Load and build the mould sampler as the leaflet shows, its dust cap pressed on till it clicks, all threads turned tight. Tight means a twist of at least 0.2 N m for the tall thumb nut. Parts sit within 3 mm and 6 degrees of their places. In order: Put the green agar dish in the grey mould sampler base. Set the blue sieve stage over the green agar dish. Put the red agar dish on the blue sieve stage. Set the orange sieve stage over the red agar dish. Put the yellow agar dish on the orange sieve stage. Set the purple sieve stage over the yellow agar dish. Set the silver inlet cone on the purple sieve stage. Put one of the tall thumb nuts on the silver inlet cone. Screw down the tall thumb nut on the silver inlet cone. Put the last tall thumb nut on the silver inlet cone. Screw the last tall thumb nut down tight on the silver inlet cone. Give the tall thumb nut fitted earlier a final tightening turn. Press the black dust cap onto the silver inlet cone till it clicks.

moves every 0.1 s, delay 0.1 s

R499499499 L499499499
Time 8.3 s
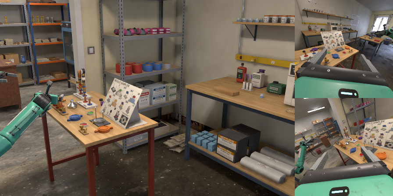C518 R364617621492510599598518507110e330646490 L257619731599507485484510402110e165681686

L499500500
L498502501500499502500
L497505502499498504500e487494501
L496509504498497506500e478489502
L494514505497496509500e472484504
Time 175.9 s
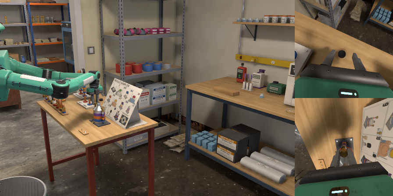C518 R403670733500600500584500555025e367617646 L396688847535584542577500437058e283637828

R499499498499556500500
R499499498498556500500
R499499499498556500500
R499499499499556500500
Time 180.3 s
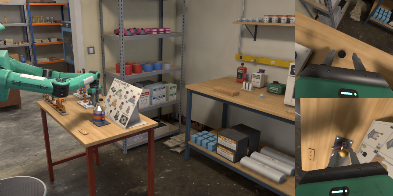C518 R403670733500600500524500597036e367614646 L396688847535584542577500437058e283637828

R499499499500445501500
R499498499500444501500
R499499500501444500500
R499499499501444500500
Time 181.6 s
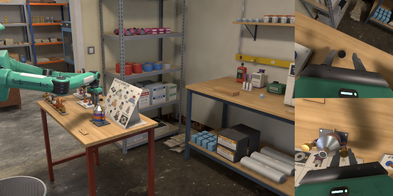C518 R403670733499600500418500557025e368612646 L396688847535584542577500437058e283637828

R500499499500512500500
R500499499499534500500e498508504
R500499499499550499500
R500499499499556499500
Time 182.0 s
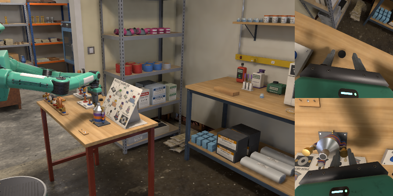C518 R403670733499600500439499580025e367614646 L396688847535584542577500437058e283637828

R500499499499556499500
R500499499499556499500
R500499499498556499500
R500499499498557499500
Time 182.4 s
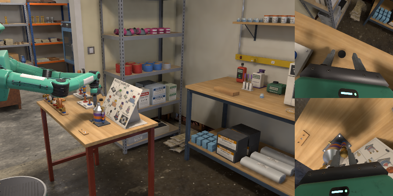C518 R403670733499600501506499600025e367615646 L396688847535584542577500437058e283637828

R500499499498557499500
R500499498499557500500
R500499498499557500500
R500499498498557500500
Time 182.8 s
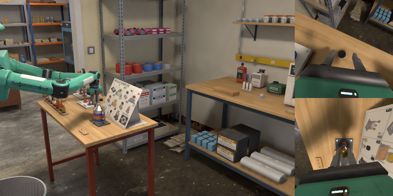C518 R403670733500600501577500564025e367617646 L396688847535584542577500437058e283637828

R500499498498556500500
R499499498499556500500
R499499498499557500500
R499499498499557500500
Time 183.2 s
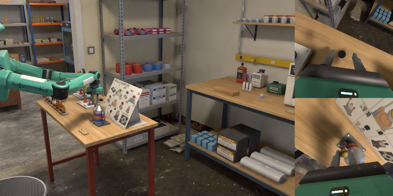C518 R403670733500600500599500488025e366619646 L396688847535584542577500437058e283637828

R499499499499557500500e497511507
R499499499499556500500
R499499499498556500500
R499499499498556500500
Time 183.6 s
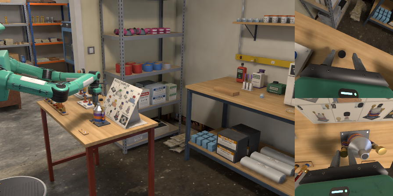C518 R403670733499600501558501419025e365623647 L396688847535584542577500437058e283637828

R499500499498556499500
R499500499499556499500
R499500499499556499500
R499500499498556500500
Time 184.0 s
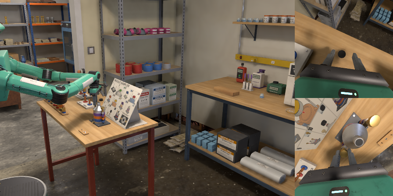C518 R403670733500600501480500402025e364626648 L396688847535584542577500436058e283637828

R499500499498556500500
R499500499499556500500
R499500499499556500500e495512509
R499500500499556500500
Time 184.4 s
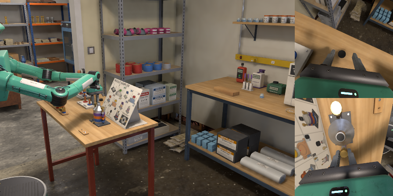C518 R403670733500600500415500447025e363629649 L396688847535584542577500437058e283637828

R499500500499544500511
R499499500499522500500
hold
hold
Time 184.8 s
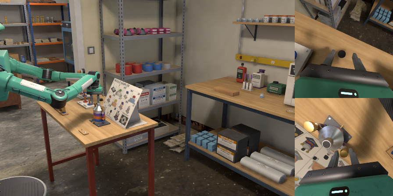C518 R403671733500600500400500505036e361633651 L396688847535584542577500436058e283637828

R499499499501488500500
R499499499501466500500
R499499498501450501500
R499499499500444501500
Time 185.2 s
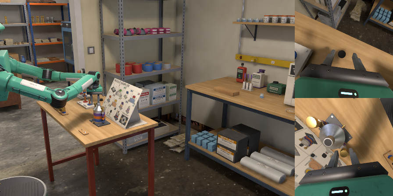C518 R403671733500600500404500474036e362631650 L396688847535584542577500437058e283637828

R499499499501444500500
R499498499501444500500
R499499499501445500500
R499499499501445500500
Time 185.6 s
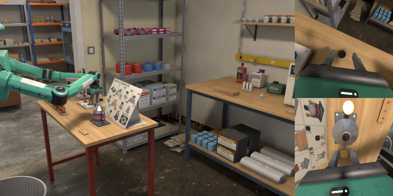C518 R403671733500600500453500412036e364626648 L396688847535584542577500437058e283637828

R499499499501444500500
R499499499501444501500
R500499499500444501500
R499499499501444500500
